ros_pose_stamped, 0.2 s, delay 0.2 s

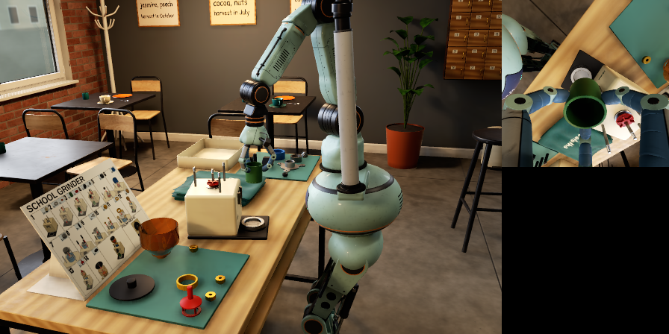R 239 215 236, 5 1 -100, 97 23 5, 50, tips 0 -33 140, 28 17 135, -29 17 136. Base. Camera -200 1575 738, 30 -90 -33, -95 -30 -3
pose: {position: {x: 0.2392, y: 0.2146, z: 0.2358}, orientation: {x: 0.621, y: 0.783, z: 0.017, w: 0.017}}
gripper: {position: 0.0498}
thumb: {thumb_x: 0.0000, thumb_y: -0.0330, thumb_z: 0.1396}
index: {index_x: 0.0278, index_y: 0.0167, index_z: 0.1354}
middle: {middle_x: -0.0288, middle_y: 0.0167, middle_z: 0.1364}
base: {forward: 0.0000, left: 0.0000, turn_left: 0.000}

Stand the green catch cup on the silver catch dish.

pose: {position: {x: 0.2391, y: 0.2147, z: 0.2361}, orientation: {x: 0.621, y: 0.783, z: 0.017, w: 0.017}}
gripper: {position: 0.0351}
thumb: {thumb_x: 0.0000, thumb_y: -0.0229, thumb_z: 0.1353}
index: {index_x: 0.0139, index_y: 0.0095, index_z: 0.1293}
middle: {middle_x: -0.0135, middle_y: 0.0097, middle_z: 0.1306}
base: {forward: -0.0100, left: -0.0389, turn_left: 0.000}
